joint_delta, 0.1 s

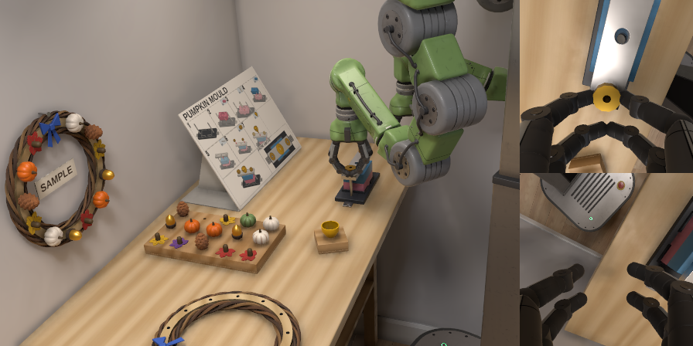R joints -23 -61 68 105 121 146 98, 271 -118 106, 0 0 -100, 69 72 0, 46, tips 18 -31 147, 18 31 147, -18 31 146, -18 -31 147. L joints -26 -38 55 99 110 160 165, 325 80 96, 0 0 -100, -87 -50 0, 22, tips 19 19 146, 18 -19 146, -18 -5 141, -18 7 141. Torso joints 736. Base. Camera -492 1274 818, 62 -65 -44, -75 -65 -9

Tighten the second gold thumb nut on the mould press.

R500500500500500500500501t500500500i500500500m500500500r500500500 L511481550454542454286485t500484494i500523491m500508497r500491497 B500500500
